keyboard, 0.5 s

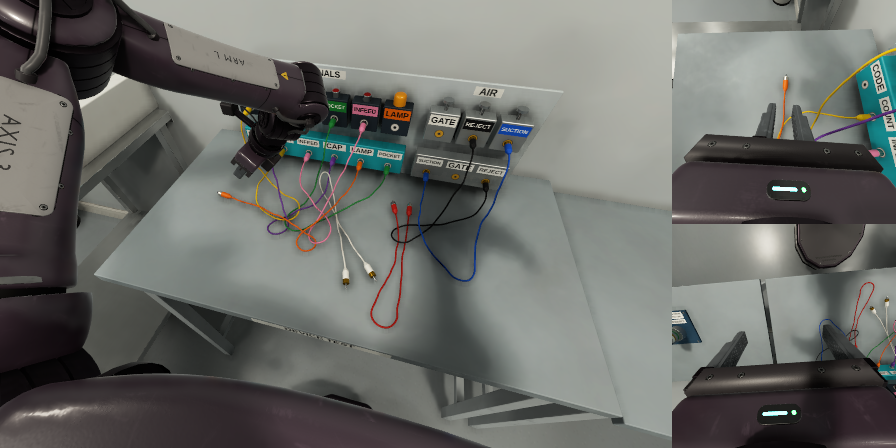R 442 202 112, 0 100 0, -97 0 24, 110. L -220 437 506, -59 77 26, 40 0 92, 23. Base. Head 14 52. Camera 583, 0 79 61, 100 0 0

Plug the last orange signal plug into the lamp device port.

L> a49 f68 w25
